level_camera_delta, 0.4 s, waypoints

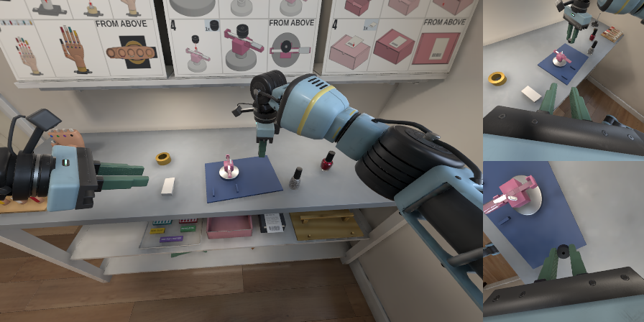R 69 359 435, 1 100 0, 6 0 100, 23. L -212 257 230, 64 57 51, 61 1 -79, 26. Base. Head -1 43. Camera 1211, 0 68 73, 100 0 0

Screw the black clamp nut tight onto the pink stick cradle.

R438482471500483500489 L500500500 B500500500 E500499
